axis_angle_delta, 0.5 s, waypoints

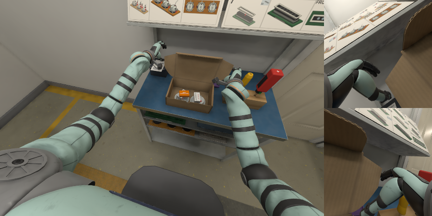R 690 -154 147, 67 24 -70, 69 -56 46, 81, tips 13 -10 103, 18 89 104, 3 90 105. L 748 195 197, 65 -27 -71, -74 -1 -68, 52, tips 13 -7 105, 17 -72 105, 4 -72 105. Base. Camera 159 22 563, 52 18 -83, 27 -96 -4

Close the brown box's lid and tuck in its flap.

right position: -0.6 0.8 0.1; thumb: 0.1 0.0 0.0; index: 0.0 0.0 0.0; middle: 0.0 0.0 0.0
left position: -0.4 -1.5 0.1; gripper: 5.2; index: 0.0 0.0 0.0; middle: 0.0 0.0 0.0
base: 0.0 0.0 0.0
